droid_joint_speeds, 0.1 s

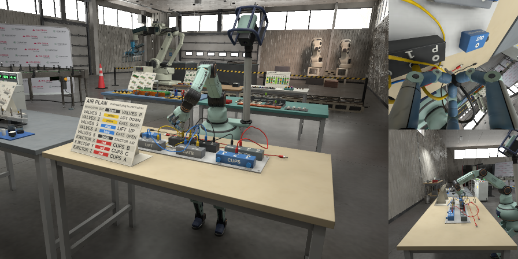R joints -8 38 70 -33 91 136, 502 -59 121, -33 -57 -75, -38 -65 66, 12, tips 0 -12 132, 13 7 132, -14 6 133. Torso joints 218. Base. Camera 1885 680 510, -88 -39 -25, -41 91 3

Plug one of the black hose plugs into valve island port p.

[0.00, 0.06, 0.03, 0.00, -0.08, 0.05, 1.00, 0.000, 0.021, -0.012, 0.005, -0.015, 0.005, -0.006, -0.014, 0.008, 0.000, 0.000, 0.000, 0.00]
